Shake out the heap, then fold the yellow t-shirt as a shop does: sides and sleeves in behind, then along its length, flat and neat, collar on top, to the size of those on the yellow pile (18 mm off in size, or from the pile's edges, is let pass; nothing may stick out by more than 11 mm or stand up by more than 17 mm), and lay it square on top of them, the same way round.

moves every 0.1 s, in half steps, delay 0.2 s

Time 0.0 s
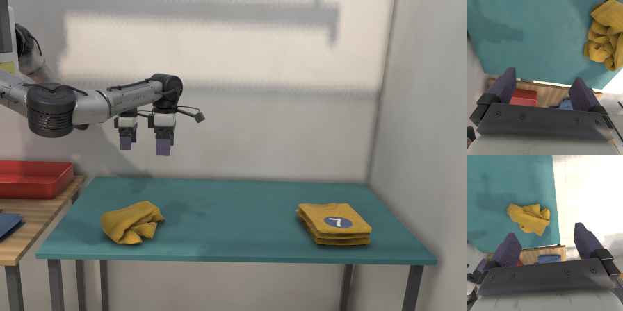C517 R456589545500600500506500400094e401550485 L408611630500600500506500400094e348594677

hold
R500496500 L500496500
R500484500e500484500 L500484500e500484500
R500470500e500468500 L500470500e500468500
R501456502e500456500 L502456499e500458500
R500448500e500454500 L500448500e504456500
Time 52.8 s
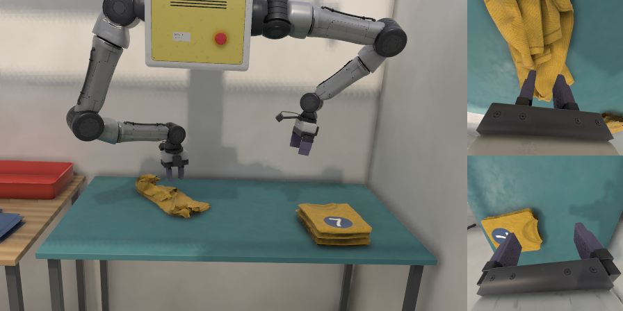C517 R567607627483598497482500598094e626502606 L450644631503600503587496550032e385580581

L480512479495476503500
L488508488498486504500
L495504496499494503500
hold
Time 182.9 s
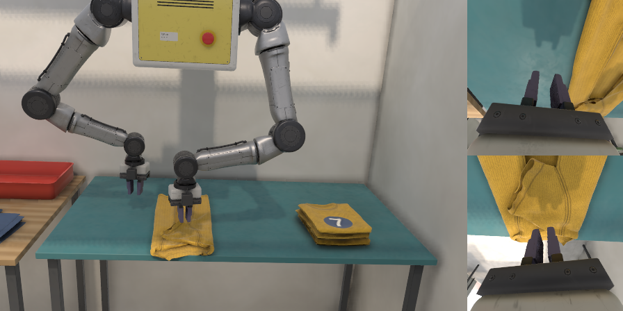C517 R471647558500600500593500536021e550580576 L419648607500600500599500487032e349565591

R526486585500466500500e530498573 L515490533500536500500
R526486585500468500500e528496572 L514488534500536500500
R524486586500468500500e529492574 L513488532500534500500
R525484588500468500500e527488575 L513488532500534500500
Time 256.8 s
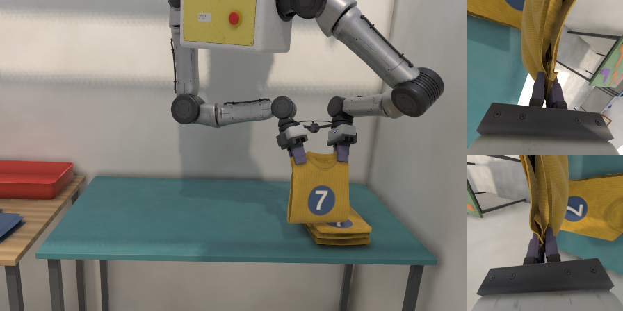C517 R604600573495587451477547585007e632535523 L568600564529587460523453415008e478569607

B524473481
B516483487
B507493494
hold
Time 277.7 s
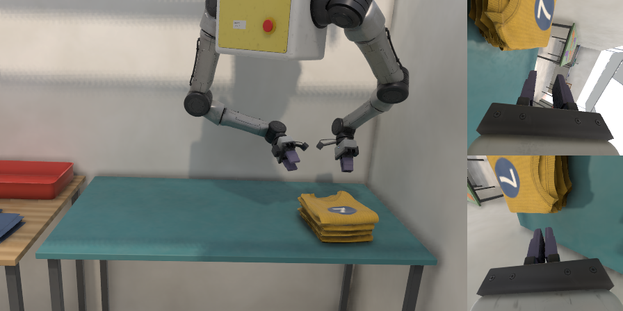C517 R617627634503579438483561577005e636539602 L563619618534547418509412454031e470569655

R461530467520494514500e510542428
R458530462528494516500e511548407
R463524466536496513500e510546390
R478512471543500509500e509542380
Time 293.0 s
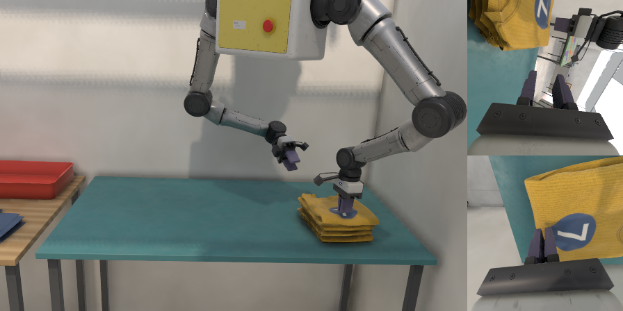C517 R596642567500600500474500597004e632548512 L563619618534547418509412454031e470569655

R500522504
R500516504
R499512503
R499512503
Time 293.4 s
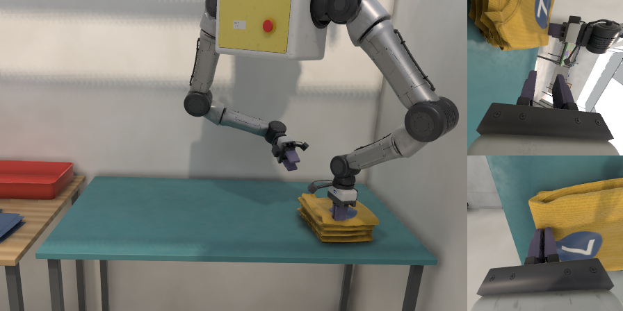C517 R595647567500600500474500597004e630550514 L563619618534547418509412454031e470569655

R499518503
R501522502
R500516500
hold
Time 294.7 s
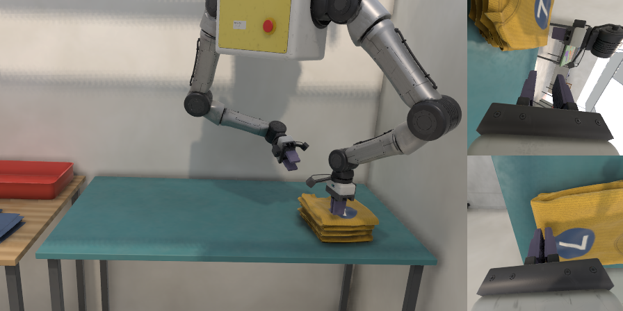C517 R590641566500600500474500597004e629549511 L563619618534547418509412454031e470569655

R490530499
R499522503
R499516503
R499512503
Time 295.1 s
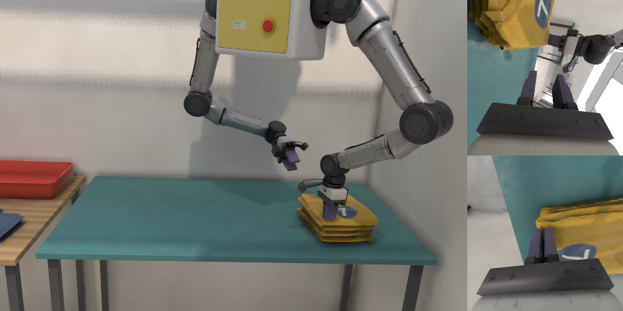C517 R587646565500600500474500597004e626552512 L563619618534547418509412454031e470569655

R501514502
R499518503
R498520501
R500516500
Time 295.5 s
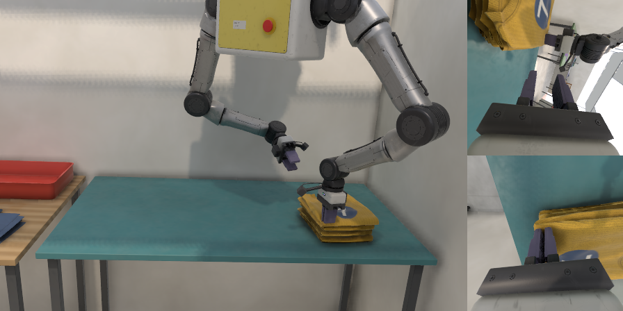C517 R587649565500600500474500597004e625553513 L563619618534547418509412454031e470569655

hold
hold
hold
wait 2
R501494502 L500502500508502502477
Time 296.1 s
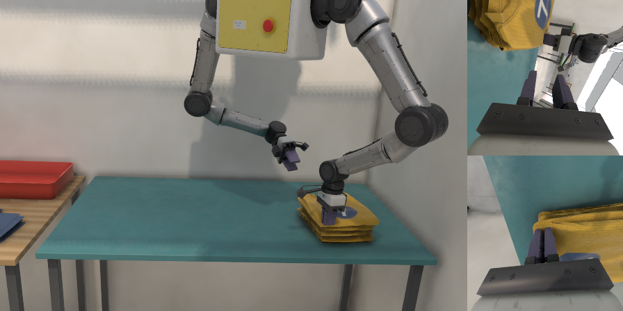C517 R586650565500600500474500597004e624554513 L563619618534547418509412454031e470569655

R501476502 L500504500515502505500
R501464502 L502504499518502506500
R503458505499498498500 L502504499518502506500
R517464520 L507506496523502507500
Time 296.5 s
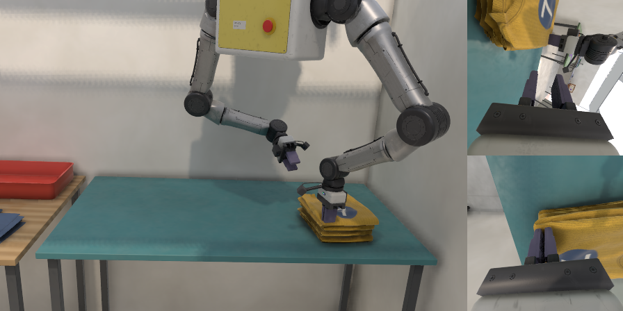C517 R587645566500600500474500596004e626552512 L563620618531556423511417445014e471569656

R530472538500500500500 L510510494527502509500
R539476549500502500500 L514510492529502508500
R539478549 L512508493529502508500
R537478550500502500500 L512508493530502510500
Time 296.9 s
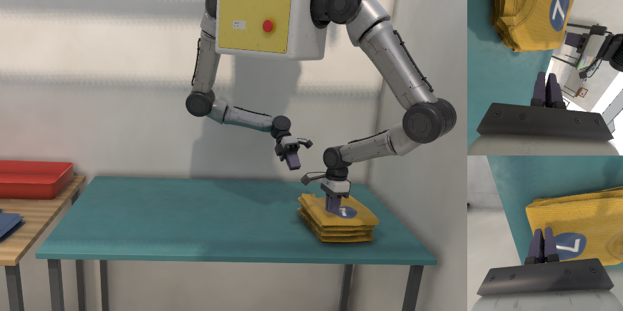C517 R592639572500600500474501596004e630550514 L565621617527569433514428432005e473570656

R536476548 L511510495530502510500
R538476547 L512508493530502510500
R537478550 L512508493530502510500
R533484562500502500500 L515510491531500512500
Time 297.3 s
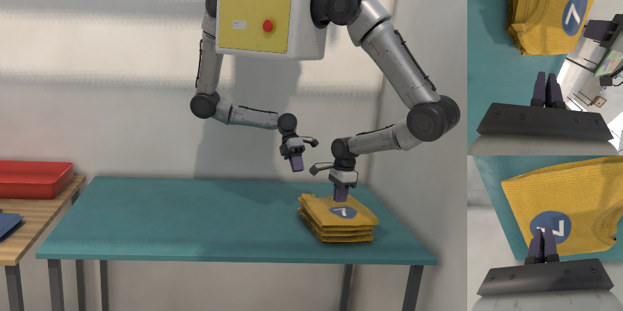C517 R601634584500600500474500597004e635550519 L567623615520585452518448416005e478571654

R529490571 L516512492531500512500
R526492578 L518512491532500513500
R526492578 L518512491532500513500
R525492576500502500500 L520512490532500513500
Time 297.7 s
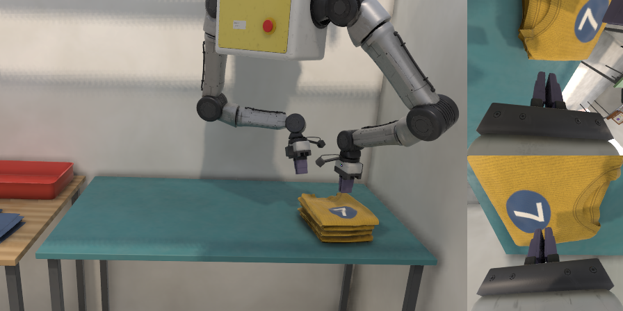C517 R606632597500600499475501597004e637552529 L571626613513594470521467408005e486573649

R525492576 L518512491532502513500
R525490576 L518512491529502513500
R525490571 L516510492528500511500
R514496545 L509506495519500507500
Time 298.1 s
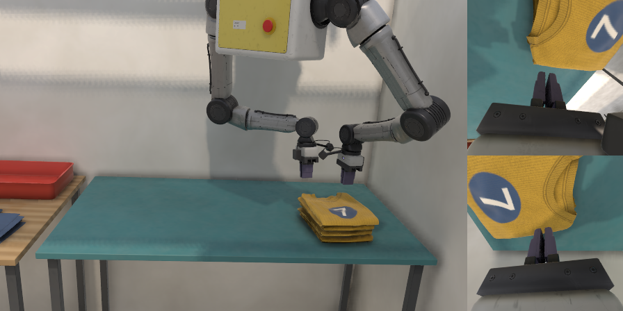C517 R613629615500600499476501597004e638554541 L575628611502600494523494403005e497574644

R503500517
R500500500
L500500500
hold
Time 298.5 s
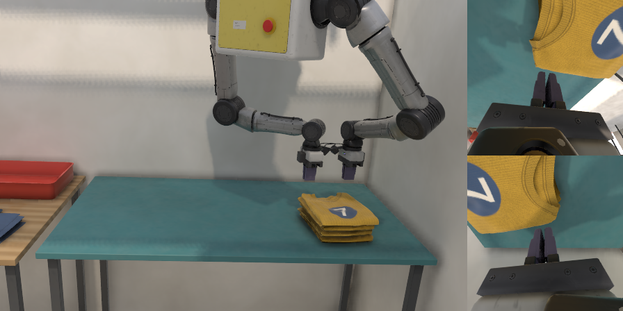C517 R613629619500600499476501597004e638555546 L576629611500600500523500403005e500574642

hold
hold
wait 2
R498528497 L505526497
R499554494500502500500 L509552495
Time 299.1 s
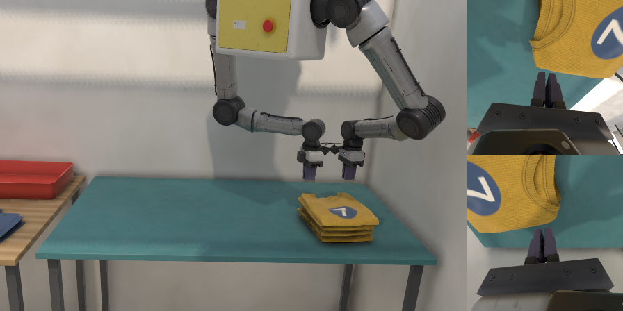C517 R614629619500600500476500597004e638555546 L576629611500600500523500403005e500574642

R498566489 L507566493500498500500
R499560491 L507560493
R500546496 L504546495
R499528498 L502528499
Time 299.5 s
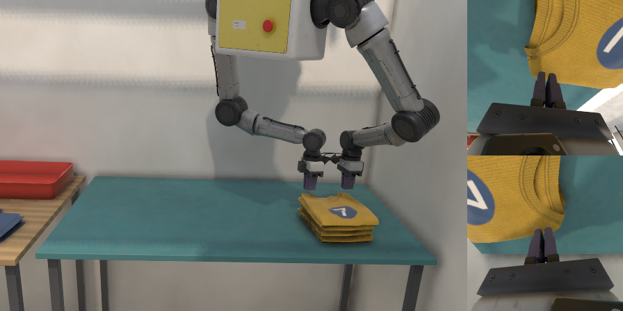C517 R613642617500600499477501597004e634558547 L578642610500600500524500403005e504574638

R500520500 L500520500
R500520500 L500518500
R500520500 L500520500500500500497
R500518500 L498518501
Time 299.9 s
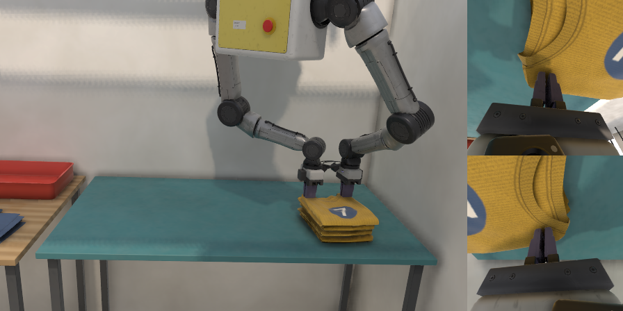C517 R614647617500600499477501597004e632559549 L578646609500600500524500403005e505574637

R499512503 L499512503
R500504504 L498504504500500500509
R500500507 L497502507
R500500507 L497502507
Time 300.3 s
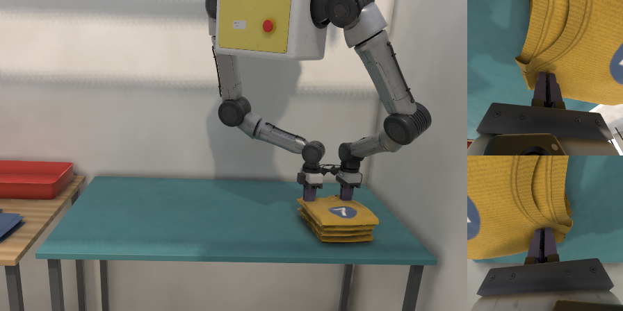C517 R613649617500600499477501597004e631560550 L578649610500600500524500403000e506574637

R500502507 L497500507
R500502507 L497500507
R500500507 L497500507
R500500507 L497502507
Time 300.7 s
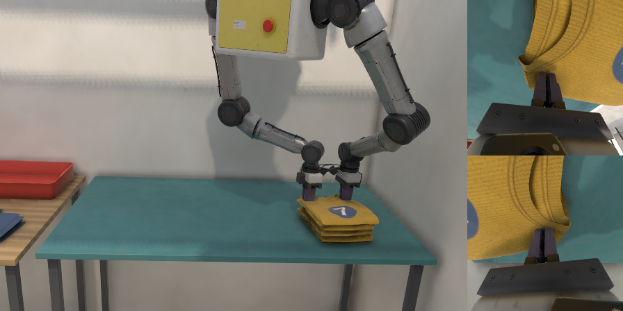C517 R613649619500600499477501597004e630560551 L577649611500600500524500403004e505574637

R500500507 L498502508
R500502507 L497500507
hold
hold
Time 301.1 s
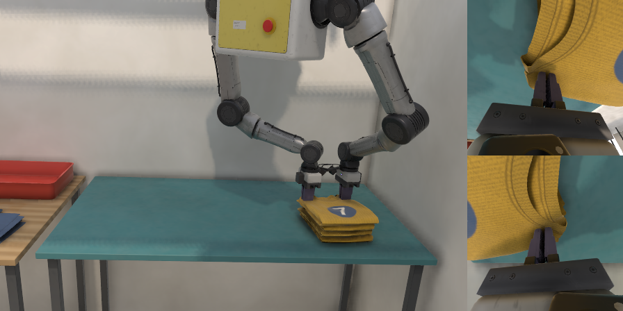C517 R614649620500600499477501597004e630561552 L576649612500600500524500403004e504574638

hold
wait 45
R499500503 L499502503
R500500504503500501500
R500500507 L499500506
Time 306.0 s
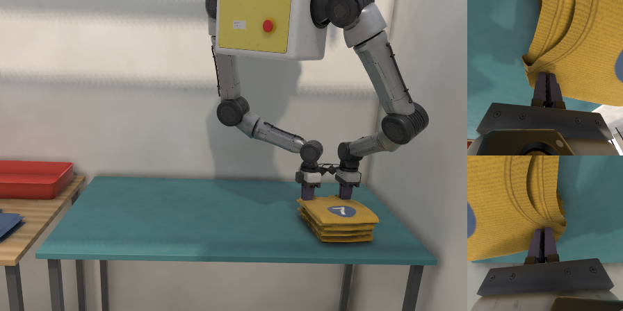C517 R613649620500600499477501597004e630561552 L576649612500600500524500403004e504574638

L499500506500502500500
R500500507 L499502506
R500502507
R500504504 L499504503
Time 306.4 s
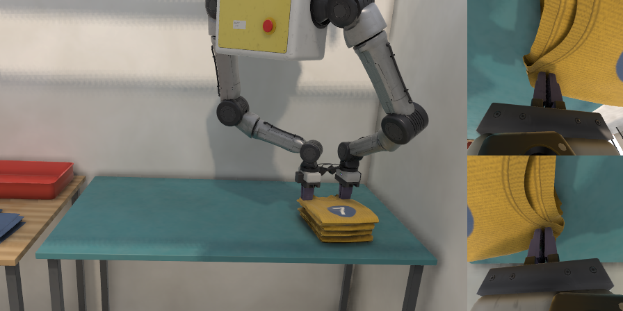C517 R613649621500600500477500597005e630561553 L576649613500600500523500403004e504574639

R500506500 L499508503
R500508500 L499508503
R500510500 L498508501
L499508503
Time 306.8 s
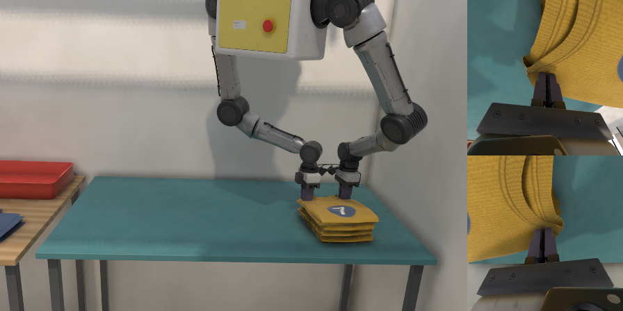C517 R613650622500600500477500597005e629561554 L576650613500600500523500403004e504574639

hold
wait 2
R500498500 L498498504
R498490501 L498490504e499500510
R499484503 L499486503
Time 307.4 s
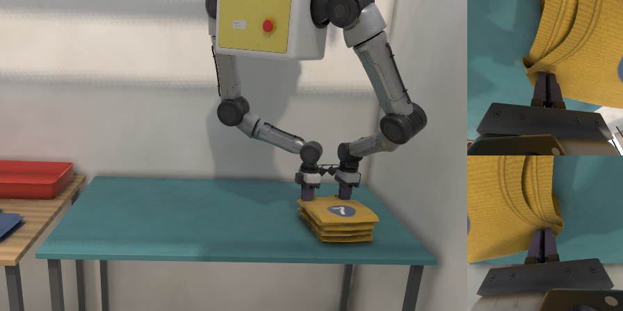C517 R613650622500600500477500597005e630561554 L576650613500600499523499403004e504574639

R501480502 L499482503
R500480500 L499480498
R499476498 L499476498
R500460500 L500460500
